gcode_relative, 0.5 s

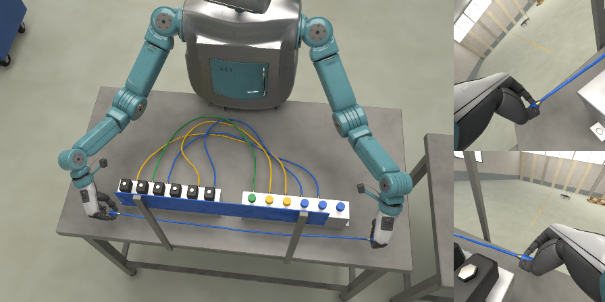R 630 -354 95, 0 50 -86, 100 1 0, 4, tips 16 33 124, 16 59 125, 6 45 63. L 617 478 95, 0 1 -100, -100 -2 0, 2, tips 17 -35 123, 18 -59 125, 7 -45 63. Base. Camera 1034 133 1427, -45 -10 -89, -13 99 -4

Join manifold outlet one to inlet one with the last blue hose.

T1 G91 G1 X-0.1 Y0.2 Z10.8 A0.0 B0.0 C0.0 S0.0
T2 G91 G1 X0.0 Y-0.3 Z11.1 A-0.5 B-0.2 C0.0 S0.0
